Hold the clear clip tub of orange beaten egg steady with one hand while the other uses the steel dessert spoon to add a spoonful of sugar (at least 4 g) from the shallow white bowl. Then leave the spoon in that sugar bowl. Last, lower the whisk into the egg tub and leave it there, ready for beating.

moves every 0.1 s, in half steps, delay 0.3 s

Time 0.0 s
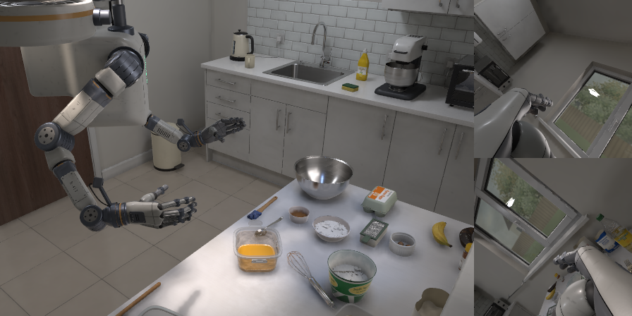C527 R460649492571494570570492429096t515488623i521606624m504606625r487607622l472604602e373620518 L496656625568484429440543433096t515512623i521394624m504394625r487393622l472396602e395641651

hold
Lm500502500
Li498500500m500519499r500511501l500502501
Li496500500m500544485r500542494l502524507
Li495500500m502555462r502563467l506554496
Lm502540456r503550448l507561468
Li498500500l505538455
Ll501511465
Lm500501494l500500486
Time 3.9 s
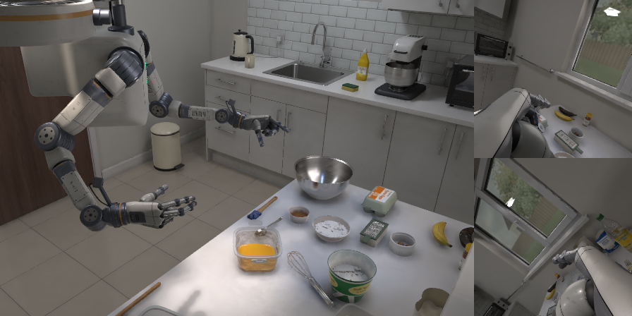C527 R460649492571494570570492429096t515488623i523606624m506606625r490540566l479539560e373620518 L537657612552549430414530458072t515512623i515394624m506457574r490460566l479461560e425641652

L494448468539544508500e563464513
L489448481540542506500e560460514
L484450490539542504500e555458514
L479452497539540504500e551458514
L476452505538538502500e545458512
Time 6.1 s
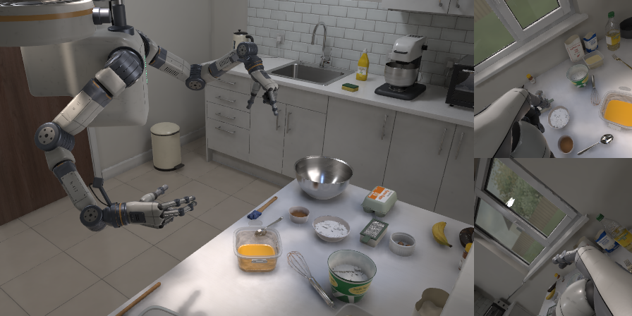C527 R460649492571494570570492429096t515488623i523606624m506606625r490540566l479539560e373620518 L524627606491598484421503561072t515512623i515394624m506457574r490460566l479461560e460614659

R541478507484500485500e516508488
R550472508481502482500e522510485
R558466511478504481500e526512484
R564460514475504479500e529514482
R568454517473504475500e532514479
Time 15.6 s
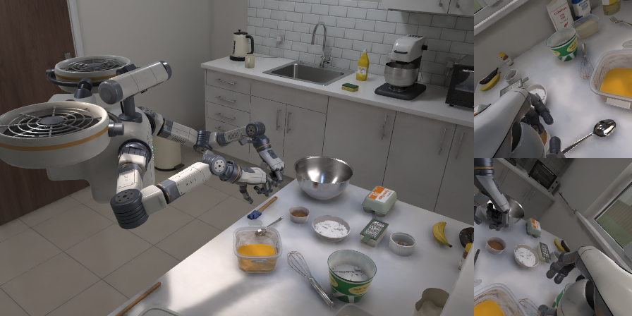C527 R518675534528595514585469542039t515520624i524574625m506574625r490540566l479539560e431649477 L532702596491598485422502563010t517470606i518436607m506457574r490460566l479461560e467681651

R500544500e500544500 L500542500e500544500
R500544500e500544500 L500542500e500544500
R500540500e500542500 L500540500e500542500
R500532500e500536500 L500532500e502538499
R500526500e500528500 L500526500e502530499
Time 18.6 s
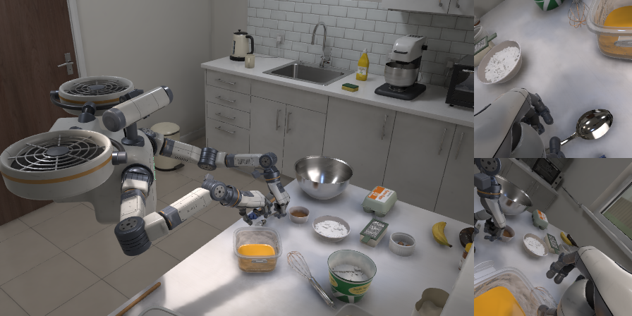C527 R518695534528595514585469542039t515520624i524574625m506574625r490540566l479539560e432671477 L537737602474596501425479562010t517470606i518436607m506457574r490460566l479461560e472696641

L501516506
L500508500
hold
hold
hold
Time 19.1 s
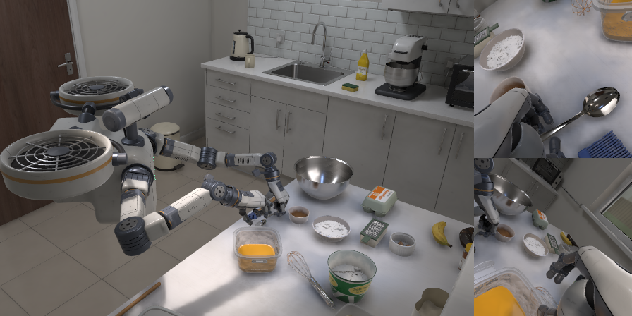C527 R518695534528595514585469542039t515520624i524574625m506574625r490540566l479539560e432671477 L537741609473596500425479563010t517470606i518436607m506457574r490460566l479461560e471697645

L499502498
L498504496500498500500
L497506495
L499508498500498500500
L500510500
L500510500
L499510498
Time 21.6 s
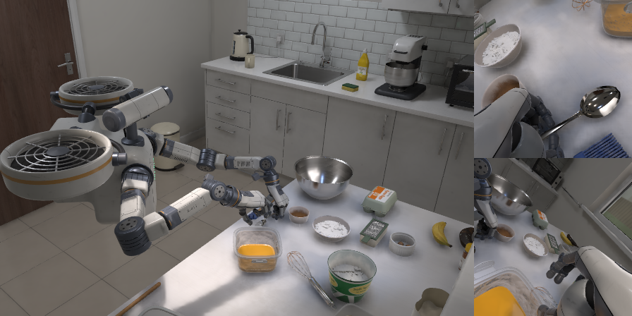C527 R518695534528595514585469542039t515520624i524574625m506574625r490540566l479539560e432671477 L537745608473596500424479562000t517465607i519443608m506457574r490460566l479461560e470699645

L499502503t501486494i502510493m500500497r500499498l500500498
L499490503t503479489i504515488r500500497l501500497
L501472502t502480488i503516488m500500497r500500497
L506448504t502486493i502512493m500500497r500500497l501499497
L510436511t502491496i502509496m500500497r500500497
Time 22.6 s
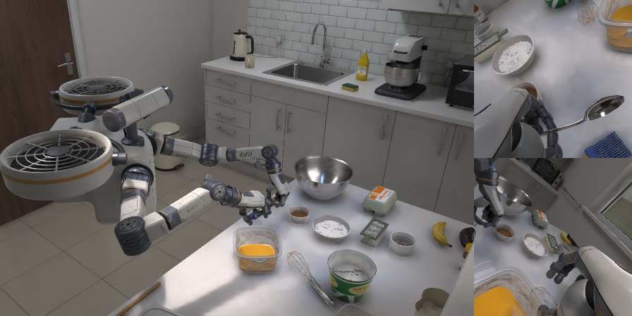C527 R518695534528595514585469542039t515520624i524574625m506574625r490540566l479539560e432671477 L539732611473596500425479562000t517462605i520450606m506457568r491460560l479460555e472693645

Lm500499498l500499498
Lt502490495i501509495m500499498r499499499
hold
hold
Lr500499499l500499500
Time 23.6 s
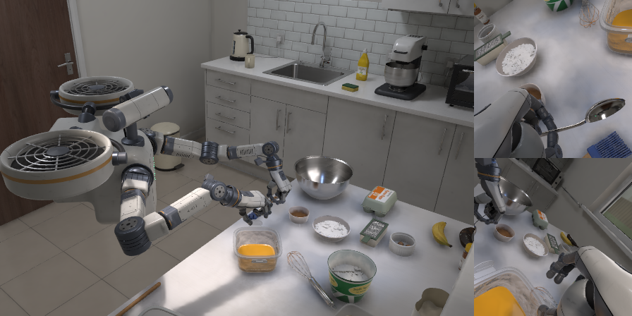C527 R518695534528595514585469542039t515520624i524574625m506574625r490540566l479539560e432671477 L539730611473596500425479562000t517462606i519450607m506456563r490458556l478458551e473691645

R499500498e499504498
hold
R504500503t500503500m500499500e503488501 L499498503501498502500
R508500507t501514498i499494500m500494499r500500498l500500498 L494494505501492506500
R512502512499504498500t500505500i500498500m500498500r499500500l500500499e539580513 L485488511501484513500
R520504519501508497500t501515497i499492499m500492498r500500498l500500498e527498505 L475478518503472521500e500498515
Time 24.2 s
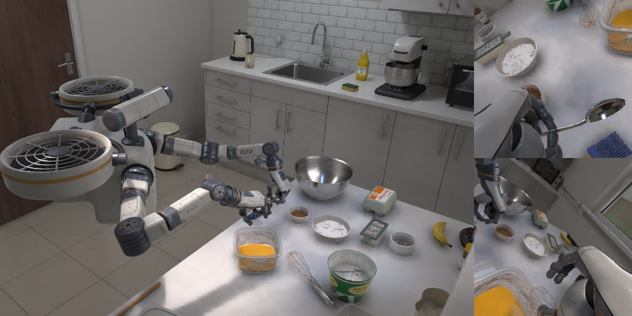C527 R518695534528595514585468542039t515520624i524574625m506574625r490540566l479539560e431671477 L539730611473596500425479562000t517462606i519450607m506456563r490458556l478458551e473691645

R534496530501512497500t499494501i500501500m500501501r500500501l500500501 L468468526503462530500
R551496549502516495500 L462460531503454536500t503489494i502509494m500499500r500499500
R559512561503516496500 L455464536504450542500e498474529
R557508557502514495500 L455462536504448542500t503486492i502511492e497468537
R555506552502516495500 L453462537506448541500t504484491i503513491
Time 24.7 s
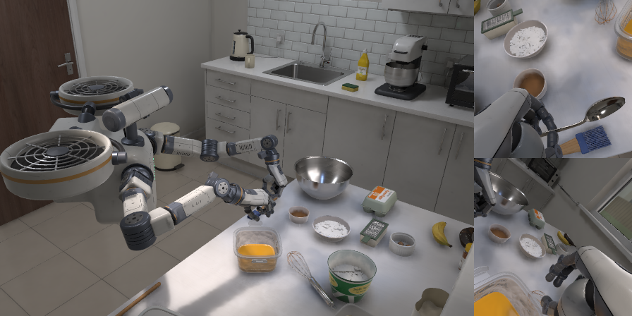C527 R523695538530595512587468538025t515529623i523569625m506569625r490540565l478539559e435667478 L532724615456590493417463542000t517462606i519450607m506456563r490458556l478458551e473689648

R555508552502516495500 L459470535506448541500t504483489i503515489
R555510552500516496500 L464478532505448544500t504481488i504516488e497476521
R553510553500516496500 L467486529505448544500t504479486i504518486e495470527
R551514549500516496500 L471492529504448542500e494476525
R549520543502514495500 L472498526504448542500t504480486e492480526
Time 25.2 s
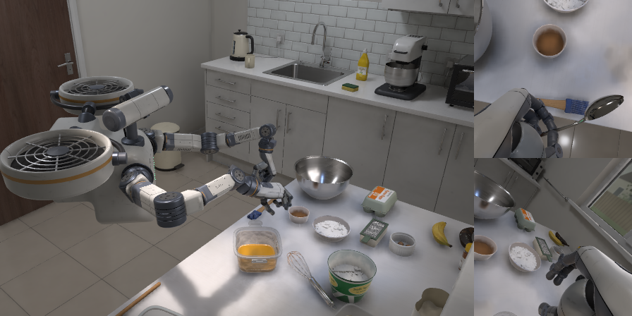C527 R539697553535593509590464525034t515523624i523571625m506571625r490540566l478539560e455657488 L520714624434569469428431501000t518461606i520450607m506455563r490457556l478458551e472684655

R546526538502514495500 L472500526504448542500t504481487i504517487e491482528
R542532533500512496500 L472498526504448542500t504485491i503514491m500500499r500500499l500500499e487480533
R540536530500512496500 L472498526504448542500t504483489i504516489e481484535
R539540528500512496500 L471498527506448541500t504481487i504517487e480492538
R538540529500512496500 L470498525506448541500t504480486i504518486
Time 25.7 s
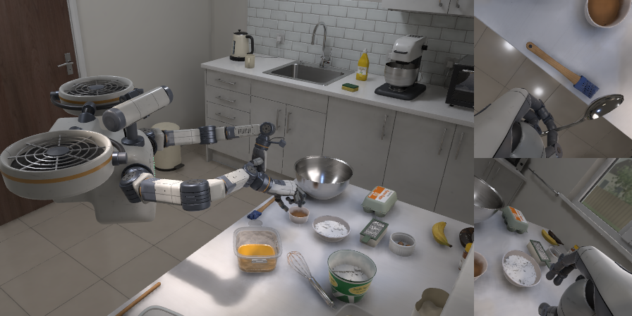C527 R552703565539592505591461512034t515523624i523571625m506571625r490540566l478539560e471655503 L512711630434544439468410471000t517461606i520450607m506455563r490457556l478458551e470678663

R538542529500512496500 L470498525504448542500m500500501
R537542527501514497500 L469496523504448542500e466488546
R541538532498518496500 L468492521504448542500e460482547
R549546543496522497500 L468494521505450540500
R560562549496524497500 L474500519504458533500
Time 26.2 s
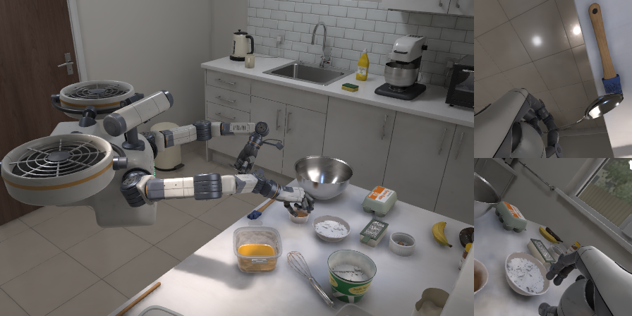C527 R562713571542591504590458505034t515523624i523571625m506571625r490540566l478539560e479657517 L505711636458525413521409463000t518461606i520450607m507455562r490457555l478458550e464677674

R567570553496528497500 L480498514502466528500t504483489i504515489m500500499
R570572556 L486498509500478520500t504486491i503513491
R574574558 L492498506501488511500t503490495i502509495r499499499
L496500502t503491495i502508495r499499500
hold
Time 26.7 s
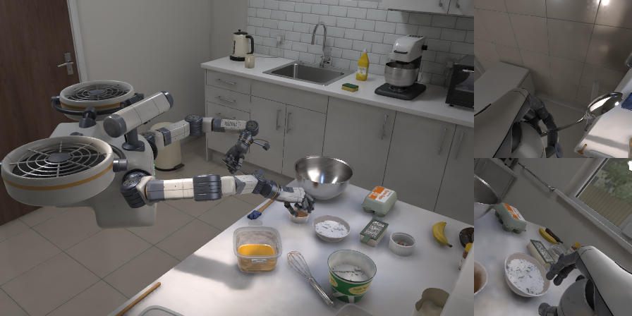C527 R562712571543590504590457505034t515523624i523571625m506571625r490540566l478539560e478657517 L500709640488520403560424477000t518461606i519450607m507455562r490457555l478458550e454676686

Lt502490494
hold
hold
hold
hold
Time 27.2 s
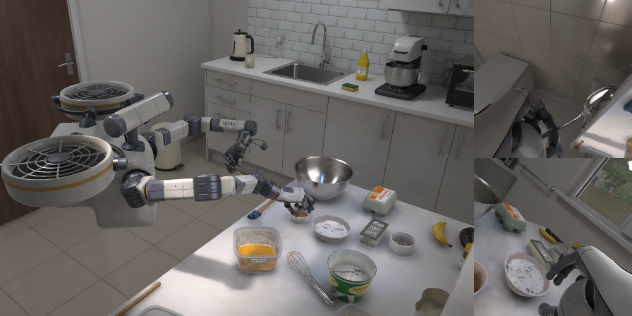C527 R562712571543590504590457505034t515523624i523571625m506571625r490540566l478539560e478657517 L499709641491520402563425479000t519462606i519450607m507455562r489456555l478458550e452676687

R500500500500500500500
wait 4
R500496500 L500496500
R500484500e500484500 L500484500e500484500
R500468500e500468500 L500468500e500466500
R500460500e500460500 L500460500e500460500
R500466500e500464500 L500466500e500464500
R500478500e500476500 L500478500e500476500
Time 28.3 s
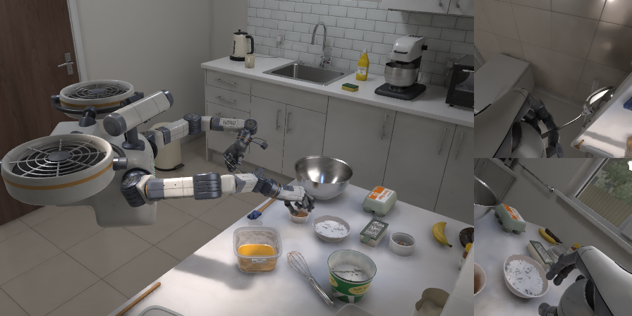C527 R562710571543590504590457505034t515523624i523571625m506571625r490540566l478539560e478656517 L499706641491520402563425479000t519462606i519450607m507455562r489456555l478458550e452675687

L500492500
hold
hold
hold
R492498493
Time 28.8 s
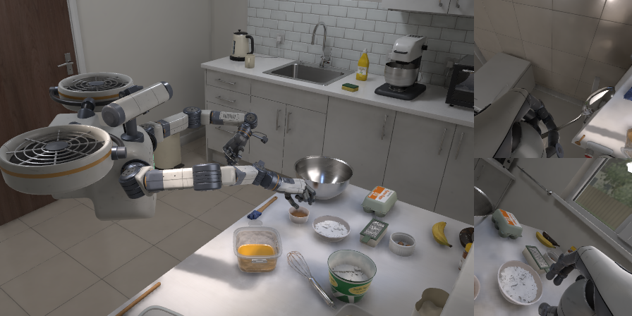C527 R562704571543590504590457505034t515523624i523571625m506571625r490540566l478539560e478648517 L499700641491520402563425479000t518462606i519450607m507455562r489456555l478458550e452667687

R482500486500498500500
R466500474500496500500
R452500463499494503500
R437500450499492503500e455486437
R428498445498492501500e443480434
R424500441499492503500e435480436
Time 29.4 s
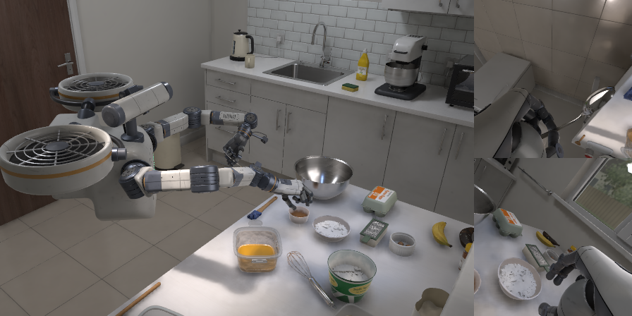C527 R558704568543590505590457506034t515523624i523571625m506571625r490540566l478539560e476648513 L499700641491520402563425479000t518462606i519450607m507455562r489456555l478458550e452667687

R424500441499492503500e429494434
R424500441499492503500
R424500441497490504500
R426500442497490504500
R429500443499492503500e394588434
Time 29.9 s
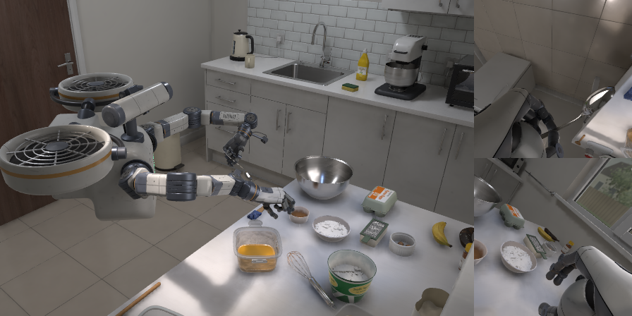C527 R539703553541591507590458513034t515523624i523571625m506571625r490540566l478539560e460645495 L499700641491520402563425479000t519462606i519450607m507455562r489456555l478458550e452667687

R435500451499492503500e401628453
R444502460499492503500e414642476
R460502470497494504500e438610494
R473502480
R487500491498498501500
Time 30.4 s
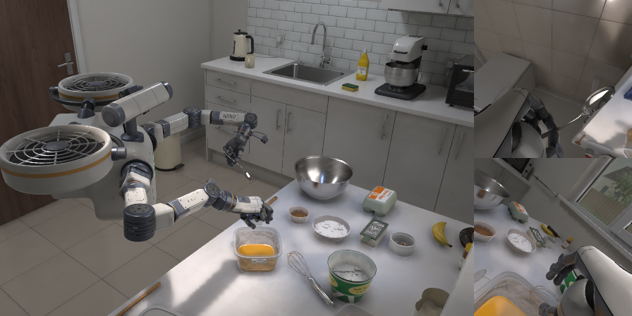C527 R519703538539591509589459520034t515522624i523571625m506571625r490540566l478539560e434665477 L499700641491520402563425479000t518462606i519450607m507455562r489456555l478458550e452667687

R496502495
hold
hold
hold
Re502514504
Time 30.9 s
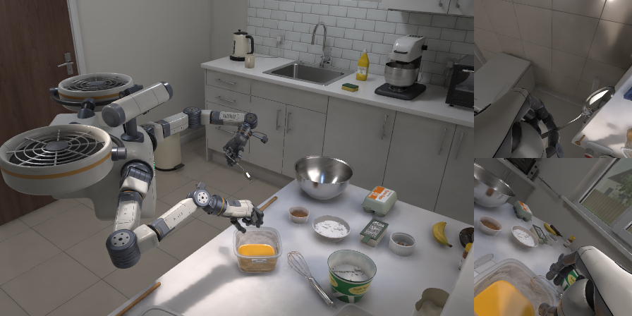C527 R512704534538592510589461523034t515522624i523571625m506571625r490540566l478539560e424682477 L499700641491520402563425479000t519462606i519450607m507455562r489456555l478458550e452667687

Re503530507
Re502540510
R499500498e504544514 Lt501490494m500500501l501500501
Re506548517
Re510554522
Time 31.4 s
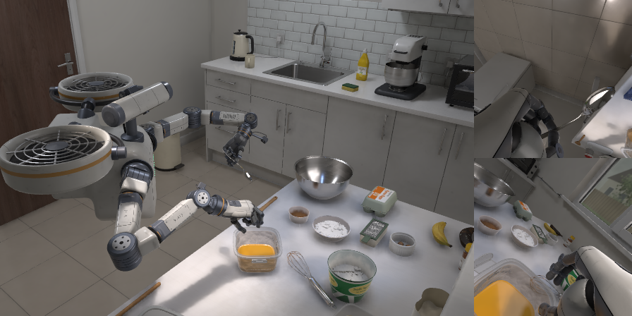C527 R513704534538592509589461523034t515522624i523571625m506571625r490540566l478539560e424685478 L499700641491520402563425479000t519462606i519450607m507455562r489456555l478458550e452667687

Re512554525
hold
Re503512507
R500500500
hold
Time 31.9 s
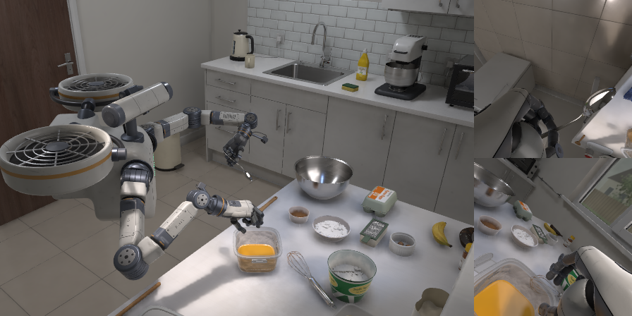C527 R512704534538592510589461523034t515522624i523571625m506571625r490540566l478539560e426698483 L499700641491520402563425479000t518462606i519450608m507455563r489456556l478458551e452667687

hold
R508500507500502500500t501502500m500499500
R518502516t501508499i500497500m500496499r500500499l501500499
R535504528500506500500t501504499i500499500m500498499r500500501l501500500
R547506540501508502500t500499500i500499500m501500500e573500519
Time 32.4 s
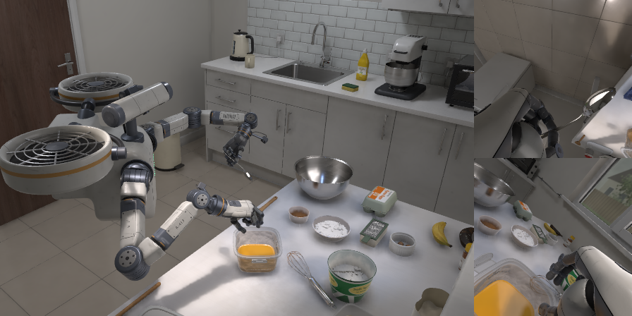C527 R513704534538592510589461523034t515523624i523571625m506571625r490540566l478539560e427700484 L499700641491520402563425479000t518462606i519450608m507455563r489456556l478458551e452667687

R560506549501510502500m500501501r500500501e592534552
R570506560501512502500e602550576
R576506568500512500500
R577506570500512500500
R578508568500512500500
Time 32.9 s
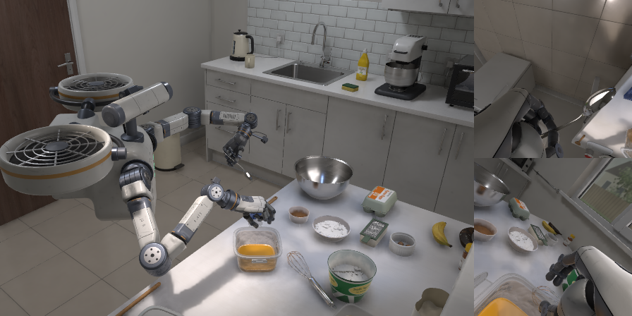C527 R525705544537593507591463517030t515525624i523570625m506569625r490540566l479539560e442700488 L499700641491520402563425479000t518462606i519450608m507455563r489456556l478458551e452667687

R576512564500512500500
R572520559500510500500
R568528552500510500500
R564534543500510500500
R560538538502510499500
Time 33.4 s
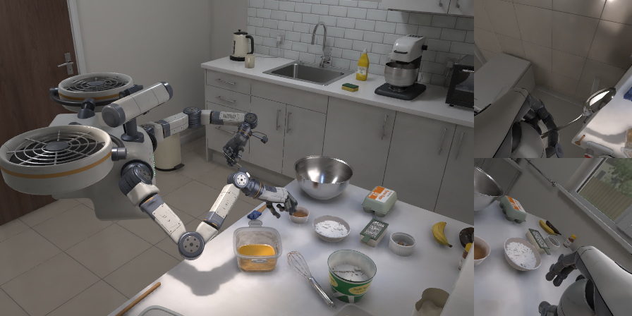C527 R545708562536593503593464507030t515524624i523570625m506569626r490540566l479539560e465706511 L499700641491520402563425479000t518462606i519450608m507455563r489456556l478458551e452667687

R559542537503510501500
R560544534503508501500
R554540530500508500500
R546534527500508500500
R533524520
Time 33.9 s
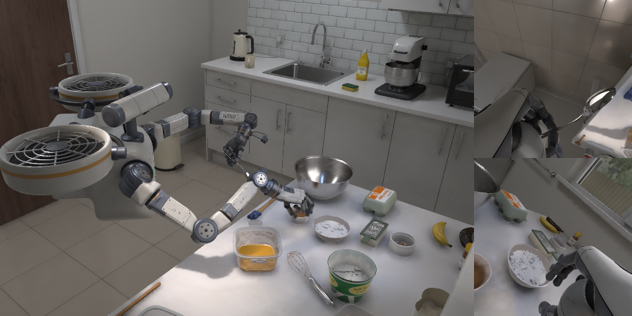C527 R562717573534594499594466499030t515524624i523570625m506569626r490540566l479539560e474706529 L499700641491520402563425479000t518462606i519450608m507455563r489456556l478458551e452667687

R521518512502502499500
R509512505502502499500
hold
hold
hold
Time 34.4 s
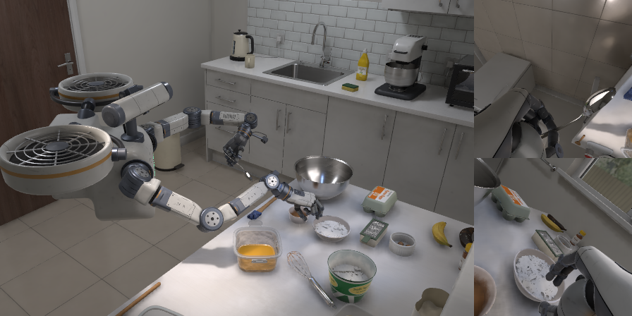C527 R571724578534594498594466495030t515524624i523570625m506569626r490540566l479539560e478702541 L499700641491520402563425479000t518462606i519450608m507455563r489456556l478458551e452667687

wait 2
R507524501t500504500i500496500m500494499
R512544503
R511548504t500504500m500495500
R508538503t500503500i500496500m500496500
R505524502t500503500m500496500
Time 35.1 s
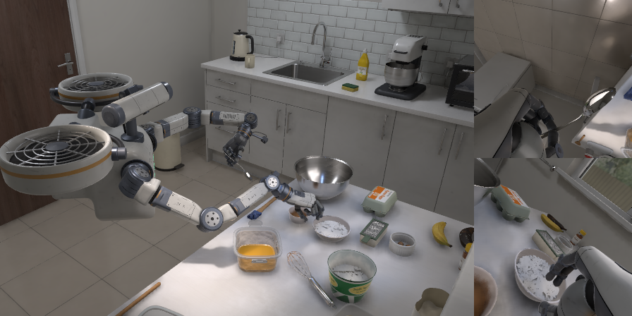C527 R572726579534594498594466494029t515525624i523569625m506568625r490540566l479539560e478702541 L499700641491520402563425479000t518462606i519450608m507455563r489456556l478458551e452667687

R504512500t500503500i500496500m500495500
Rt500503500i500496500m500496500
Rt500503500i500496500m501500500
Rt500503500i500496500m500501500
Rt500504500i500496500
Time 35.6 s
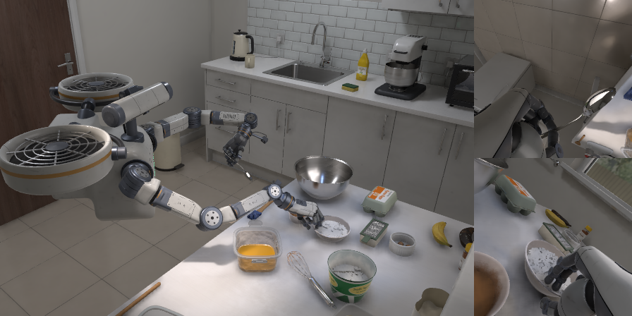C527 R574735579534594498594466494016t515530624i523563625m506560625r490540566l479539560e477703544 L499700641491520402563425479000t518462606i519450608m507455563r489456556l478458551e452667687

Ri500501500
Rt500504500i500501500
Rt500504500
hold
Rt499504500
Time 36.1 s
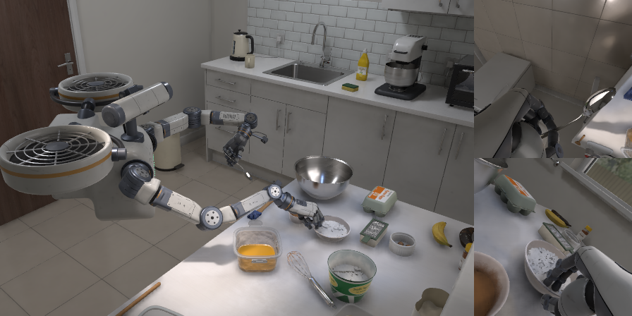C527 R574734579534594498594466494009t516536624i523559625m506560625r490540566l479539560e477703544 L499700641491520402563425479000t518462606i519450608m507455563r489456556l478458551e452667687

hold
Rt500503500
Rt501503499i500497499m500497499r500500499
R495500498500502500500t501509496i499493498m500493497r500500497l500500498
R488500499t502516493i499490497m500490496l500500497
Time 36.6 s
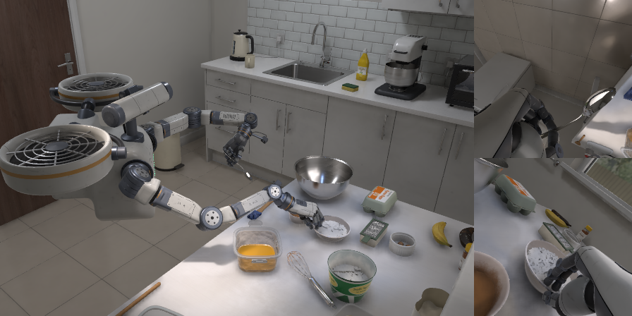C527 R574735579534594498594466494005t515541624i523560626m506560625r490540566l479539560e477703544 L499700641491520402563425479000t518462606i519450608m507455563r489456556l478458551e452667687

R478500495500504500500t502517493i498490497r500500497
R468500493500506500500t502517493r500500497l501501497e487518477
R456500490500510500500i498492497r500500497
R447500491500512500500r500500497l501501498
R442500494499512503500r500500497l500500498
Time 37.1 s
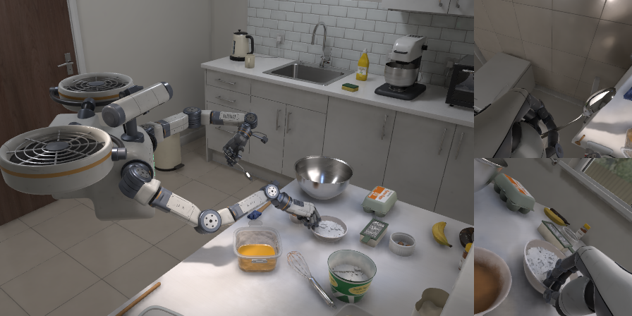C527 R571735578534594497594466492000t515543623i523556625m507557625r490540563l479539557e476706543 L499700641491520402563425479000t518462606i519450608m507455563r489456556l478458551e452667687

R440500495499514503500
R440500499500514500500i499493497r500501497l500500498
R440500504500514500500
R442500507499514503500
R442500512499516503500r499501499l500501499
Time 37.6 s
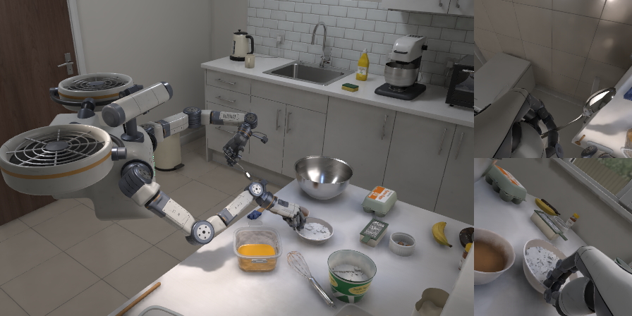C527 R556735576534594493592466481000t515543623i523556625m507558625r490540559l479540553e470713537 L499700641491520402563425479000t518462606i519450608m507455563r489456556l478458551e452667687

R444500517500516500500e487514515
R447500523500514500500
R449500528501514502500m499492496r500502499l500501499
R451500532499514503500
R457500531498514501500
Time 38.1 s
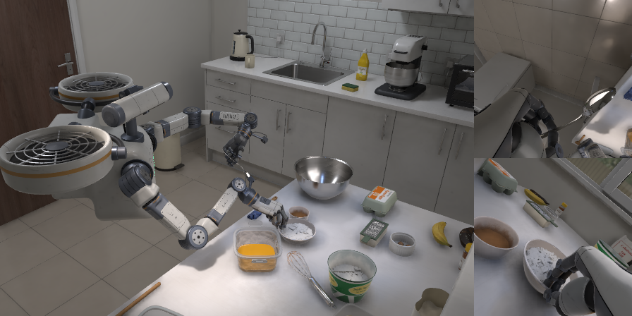C527 R540735579533594489588465469000t515543623i523557625m507558625r490541557l478541552e464719539 L499700641491520402563425479000t518462606i519450608m507455563r489456556l478458551e452667687

R464500528500510500500
R476500520501508502500
R486500513
R493500508
hold
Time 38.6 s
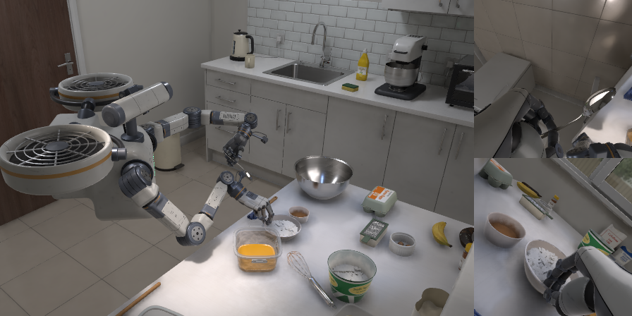C527 R529735587531594485585465459000t515543623i523557625m507557624r490543556l478542551e461721547 L499700641491520402563425479000t518462606i519450608m507455563r489456556l478458551e452667687

R501500502500500500500
hold
R500500500
hold
hold
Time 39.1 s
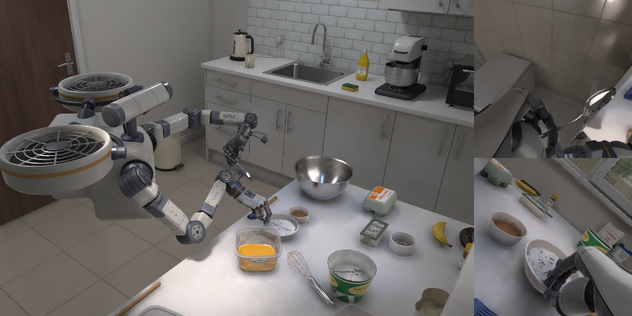C527 R528735588531594485584466458000t515543623i523557625m507557624r490543556l478542551e461721549 L499700641491520402563425479000t518462606i519450608m507455563r489456556l478458551e452667687

hold
Rt501510496i499495498m499495498
Rt500502500i500499500m500499500
Rt500498500i500502500m500502500
R500500500t500496500i500504500m500504500
Rt500490500i500508500m500508500r500499501l500499501
Rt500478500i500517500m500517500r500499502
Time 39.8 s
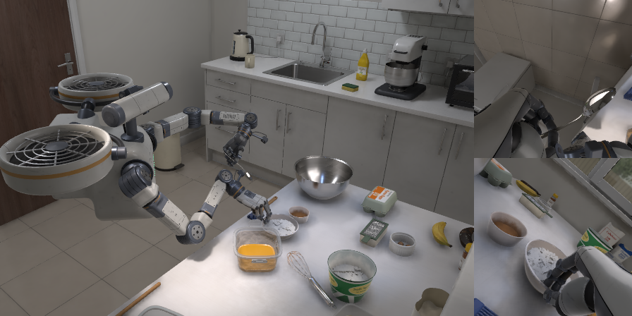C527 R528735588531594485584466458001t515542624i523558625m506558625r490543556l478542551e461721549 L499700641491520402563425479000t518462606i519450608m507455563r489456556l478458551e452667687

Rt500481500i500513500m500512500r500498506l501498505
Rt500488500r500499504l501499503 Lt500490494i502509494
Rl501499506
Rr500498503
Rr500498503l500499504
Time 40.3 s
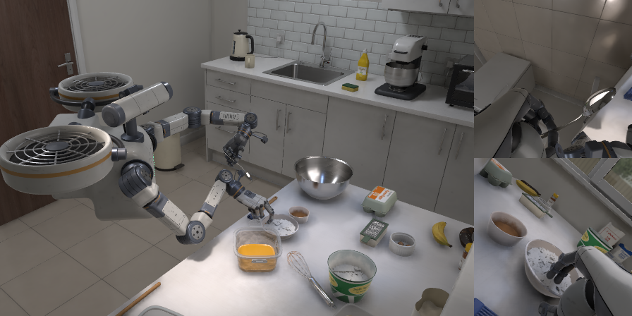C527 R528735588531594485584466458037t515522624i523574625m506574625r490541560l478540554e461721549 L499700641491520402563425479000t518462606i519450607m507455563r489456556l478458551e452667687

Rr500499503
Ri501500500r500500502
hold
R498498501r500501501
R496490502499498498500r500501501
R492480502498496496500
R488466499497494495500
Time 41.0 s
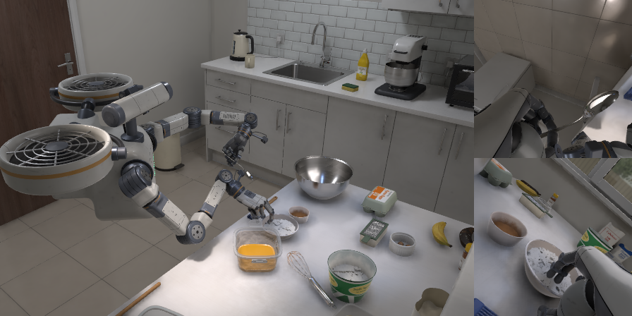C527 R528735588531594485584466458040t515520624i524574625m506574625r490539565l478539559e461721549 L499700641491520402563425479000t517462606i519450607m507455563r489456556l478458551e452667687

R486452493497490493500e511492482
R483436482497482493500
R480430465496476495500
R478426448496470495500
R479434435496464497500 L500500496
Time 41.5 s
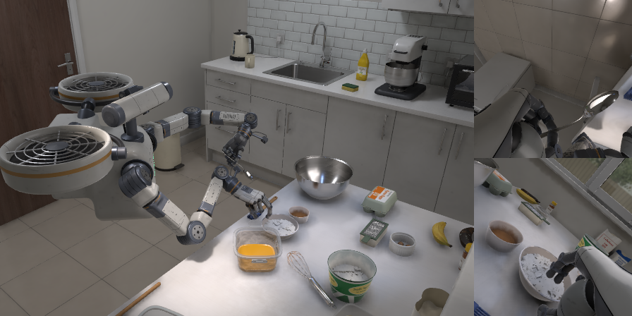C527 R525727588535592485585462463040t515520624i524574625m506574625r490540566l478539559e462721547 L499700641491520402563425479000t517462606i519450607m507455563r489456556l478458551e452667687

R477448422498460501500 L504498485500498500500
R479464413497456504500e468486380 L508498465501494502500
R480480405498454505500e445478362 L513496443500492504500
R479490402499454507500 L518494425500490504500
R474498406499456507500 L519492414500488504500
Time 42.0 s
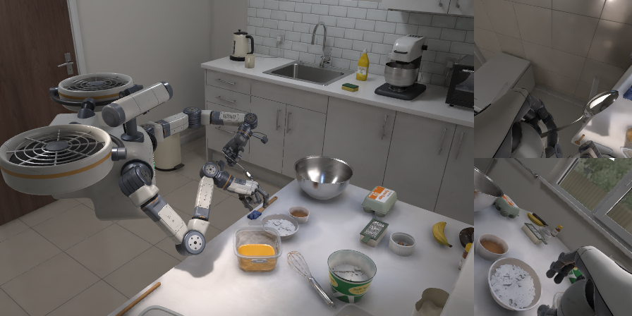C527 R520710574541591494590458490040t515520624i524574625m506574625r490540566l478539559e462719528 L499700639491520402563425479000t517462606i519450607m507455563r489456556l478458551e452667687

R470500412499458507500 L520492411498486505500t502489494i502510494
R467506420499460507500e392454420 L521492408498486505500
R465510424498460505500e399474454 L521494407501486506500t503486492i503512492r500501500
R466518423500460504500e414492481 L522496406500486504500t503484490i503514490
R471524423501460506500e438504496 L522500410498486505500t503482488i504516488
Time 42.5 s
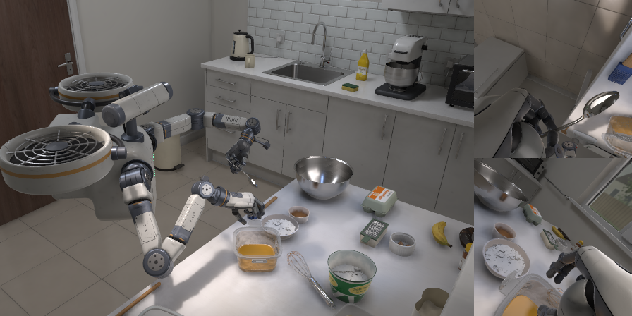C527 R513707549535593509589464529040t515520624i524574625m506574625r490540566l478539559e439709493 L504698619500519402568428486000t517462606i519450607m507455563r489456556l478458551e457667682

R476524430499464507500 L521506417498488505500t503480486i504518486
R480522439498468505500 L518512425499490503500
R483518455499476503500 L517518432501492502500t504480486e523506460
R489512472499484503500 L515522438499494503500i504518486e523504460
R496506486499492503500 L512522446499496503500t504482488i504516488
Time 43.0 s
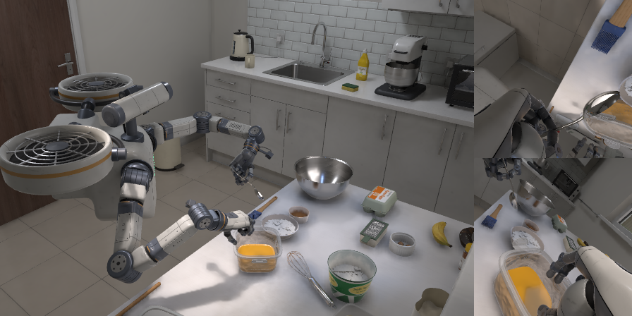C527 R504712529526595520574468559040t515520624i524574625m506574625r490540566l478539559e420706487 L510698595511519402573432495000t517461606i519450607m507455563r490457556l478458551e465668672

L511520453500496500500t504480486i504518486
L509514467500496500500i504517487
L506510480t503485490i503514490m500500499r500499499l500500499
R500500500 L502504490t502489494i502510494m500500498r500499498
L500502496t502491495i502508495m500500499r500499499
